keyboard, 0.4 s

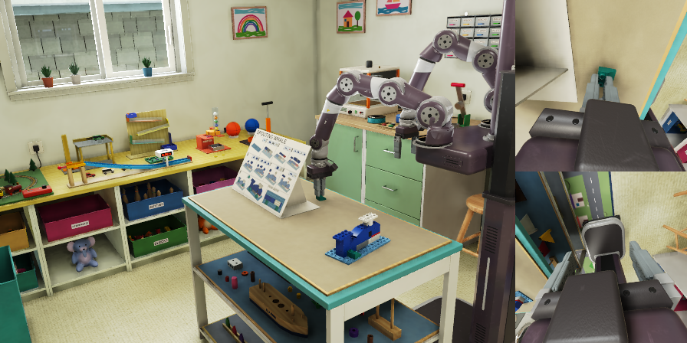R 612 566 1909, 0 100 0, 85 0 53, 94. L 224 689 1805, 0 100 0, 92 0 39, 12. Base. Camera 731, -2 31 95, 100 5 0

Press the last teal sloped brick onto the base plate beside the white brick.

L> d1 r1 x12
